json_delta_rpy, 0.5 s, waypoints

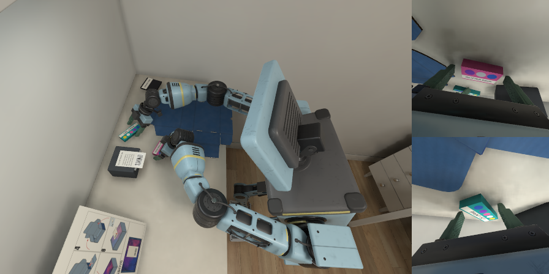R 784 -262 21, 50 35 -79, -64 77 -7, 76. L 619 -160 22, 52 -17 -84, 31 95 0, 110. Base. Camera 470 298 863, -7 -55 -83, -99 -5 11

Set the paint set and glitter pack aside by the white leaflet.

{"right": {"position": {"x": 0.0, "y": 0.0, "z": -1.0}, "grip": 0.33}, "left": {"position": {"x": 0.4, "y": -0.3, "z": -0.7}, "grip": 0.65}, "base": {"forward": -0.1, "left": -0.2, "turn_left": 0.0}}
